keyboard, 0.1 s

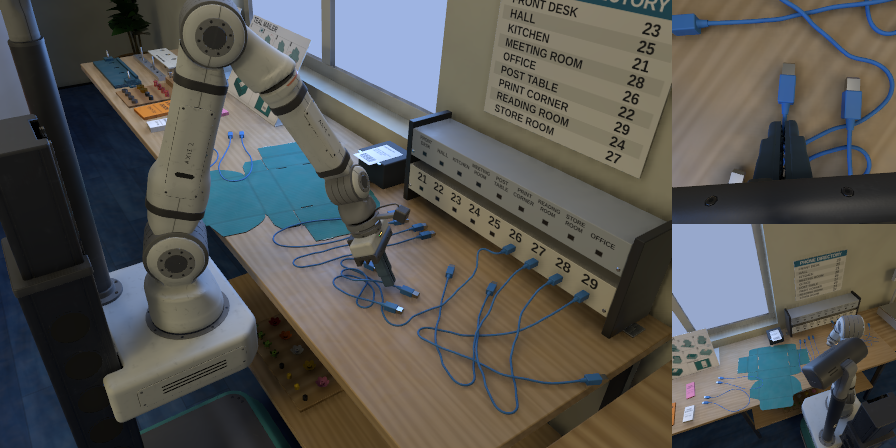R 110 721 902, 39 91 -14, -33 0 -94, 2. Base. Camera 745, 0 55 84, 100 0 0

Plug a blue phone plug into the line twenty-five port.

> x2
